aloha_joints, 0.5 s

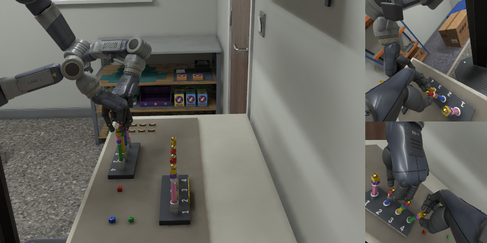R joints 47 -12 -64 109 -17 -67 10, 411 -82 938, -1 0 -100, 100 7 -1, 17, tips 15 30 125, 24 62 125, 6 63 126, -10 42 59, -21 40 54. L joints 21 34 -54 76 64 -92 -81, 412 29 938, 0 0 -100, 42 91 0, 18, tips 14 -31 124, 24 -64 125, 6 -63 126, -10 -42 59, -22 -41 53. Torso joints 729. Base. Camera 631 -1270 1462, -1 92 -39, 100 0 -3
[0.373, 0.593, -0.934, 1.320, 1.110, -1.609, -1.421, 0.19, 0.014, -0.031, 0.124, 0.024, -0.064, 0.125, 0.006, -0.063, 0.126, -0.010, -0.042, 0.059, -0.022, -0.041, 0.053, 0.827, -0.211, -1.122, 1.902, -0.302, -1.173, 0.175, 0.18, 0.015, 0.030, 0.125, 0.024, 0.062, 0.125, 0.006, 0.063, 0.126, -0.010, 0.042, 0.059, -0.021, 0.040, 0.054, 0.729, 0.000, 0.000, 0.000]

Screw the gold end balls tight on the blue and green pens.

[0.565, 0.194, -0.925, 1.706, 0.577, -1.326, -0.707, 0.19, 0.015, -0.030, 0.124, 0.024, -0.064, 0.125, 0.007, -0.063, 0.126, -0.010, -0.041, 0.064, -0.022, -0.040, 0.058, 0.759, 0.094, -0.902, 1.775, 0.541, -1.384, -0.801, 0.19, 0.015, 0.030, 0.125, 0.024, 0.062, 0.125, 0.007, 0.063, 0.126, -0.010, 0.041, 0.065, -0.021, 0.039, 0.059, 0.729, 0.000, 0.000, 0.000]
